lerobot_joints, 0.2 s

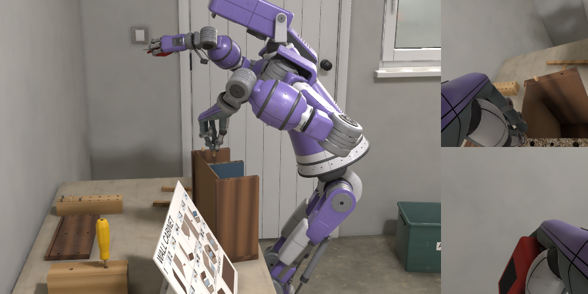R joints 69 59 -21 130 23 -76 -20, 557 -324 453, 67 -66 -34, 73 66 16, 33, tips -3 21 121, 21 65 124, 4 74 126, -16 67 122. L joints 143 135 -92 136 110 -84 -31, 224 381 297, 3 -1 -100, -81 58 -3, 0, tips 15 -40 124, 24 -52 126, 6 -50 125, -10 -40 61. Torso joints 449. Base. Camera -37 1981 791, 15 -94 -29, -99 -15 -1
{"right_j1.pos": 68.9, "right_j2.pos": 58.9, "right_j3.pos": -21.3, "right_j4.pos": 129.7, "right_j5.pos": 23.3, "right_j6.pos": -75.6, "right_j7.pos": -20.0, "right_grip.pos": 35, "right_thumb_x.pos": -3.2, "right_thumb_y.pos": 21.3, "right_thumb_z.pos": 121.1, "right_index_x.pos": 21.4, "right_index_y.pos": 65.1, "right_index_z.pos": 124.4, "right_middle_x.pos": 3.6, "right_middle_y.pos": 73.8, "right_middle_z.pos": 126.2, "right_ring_x.pos": -15.7, "right_ring_y.pos": 66.9, "right_ring_z.pos": 121.6, "left_j1.pos": 142.9, "left_j2.pos": 134.9, "left_j3.pos": -92.2, "left_j4.pos": 136.1, "left_j5.pos": 109.7, "left_j6.pos": -83.9, "left_j7.pos": -30.5, "left_grip.pos": 0, "left_thumb_x.pos": 15.0, "left_thumb_y.pos": -40.4, "left_thumb_z.pos": 124.4, "left_index_x.pos": 24.4, "left_index_y.pos": -52.0, "left_index_z.pos": 126.0, "left_middle_x.pos": 6.3, "left_middle_y.pos": -50.4, "left_middle_z.pos": 124.8, "left_ring_x.pos": -10.0, "left_ring_y.pos": -40.2, "left_ring_z.pos": 61.2, "t1.pos": 448.6, "forward.pos": 0.0, "left.pos": 0.0, "turn_left.pos": 0.0}

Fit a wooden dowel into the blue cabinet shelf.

{"right_j1.pos": 69.0, "right_j2.pos": 58.9, "right_j3.pos": -21.3, "right_j4.pos": 129.7, "right_j5.pos": 23.3, "right_j6.pos": -75.8, "right_j7.pos": -20.0, "right_grip.pos": 19, "right_thumb_x.pos": 11.4, "right_thumb_y.pos": 69.5, "right_thumb_z.pos": 101.0, "right_index_x.pos": 19.9, "right_index_y.pos": 40.2, "right_index_z.pos": 113.4, "right_middle_x.pos": 4.6, "right_middle_y.pos": 55.8, "right_middle_z.pos": 120.1, "right_ring_x.pos": -13.3, "right_ring_y.pos": 61.0, "right_ring_z.pos": 120.5, "left_j1.pos": 142.5, "left_j2.pos": 135.6, "left_j3.pos": -93.9, "left_j4.pos": 136.0, "left_j5.pos": 108.7, "left_j6.pos": -83.0, "left_j7.pos": -31.7, "left_grip.pos": 0, "left_thumb_x.pos": 15.2, "left_thumb_y.pos": -45.3, "left_thumb_z.pos": 123.0, "left_index_x.pos": 23.3, "left_index_y.pos": -48.3, "left_index_z.pos": 124.5, "left_middle_x.pos": 6.3, "left_middle_y.pos": -48.7, "left_middle_z.pos": 124.0, "left_ring_x.pos": -10.1, "left_ring_y.pos": -40.2, "left_ring_z.pos": 61.8, "t1.pos": 448.7, "forward.pos": -0.1, "left.pos": 0.1, "turn_left.pos": 0.0}
